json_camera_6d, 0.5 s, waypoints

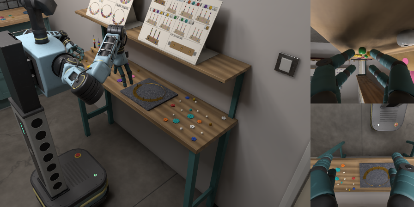R -168 -123 1258, -1 81 58, -67 -44 60, 112, tips 19 -66 131, 19 66 131, -19 66 131, -19 -66 131. L -562 -343 1975, 65 75 -10, 62 -46 64, 28, tips 19 22 131, 19 -22 131, -19 -22 131, -19 22 131. Base. Camera 1706, 1 -81 -58
{"right": {"position": [-0.168, -0.123, 1.258], "rotation": [-0.744, 0.384, -0.547, -0.668, -0.440, 0.600], "gripper": 0.112, "thumb": [0.019, -0.066, 0.131], "index": [0.019, 0.066, 0.131], "middle": [-0.019, 0.066, 0.131], "ring": [-0.019, -0.066, 0.131]}, "left": {"position": [-0.562, -0.343, 1.975], "rotation": [-0.437, 0.480, 0.761, 0.617, -0.456, 0.641], "gripper": 0.028, "thumb": [0.019, 0.022, 0.131], "index": [0.019, -0.022, 0.131], "middle": [-0.019, -0.022, 0.131], "ring": [-0.019, 0.022, 0.131]}, "base": [0.000, 0.000, 0.000]}

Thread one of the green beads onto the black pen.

{"right": {"position": [-0.168, -0.123, 1.258], "rotation": [-0.744, 0.384, -0.548, -0.669, -0.440, 0.599], "gripper": 0.112, "thumb": [0.019, -0.066, 0.131], "index": [0.019, 0.066, 0.131], "middle": [-0.019, 0.066, 0.131], "ring": [-0.019, -0.066, 0.131]}, "left": {"position": [-0.562, -0.341, 1.976], "rotation": [-0.438, 0.478, 0.762, 0.617, -0.457, 0.641], "gripper": 0.010, "thumb": [0.019, 0.014, 0.131], "index": [0.019, -0.013, 0.131], "middle": [-0.019, -0.014, 0.131], "ring": [-0.019, 0.017, 0.131]}, "base": [0.000, 0.000, 0.000]}
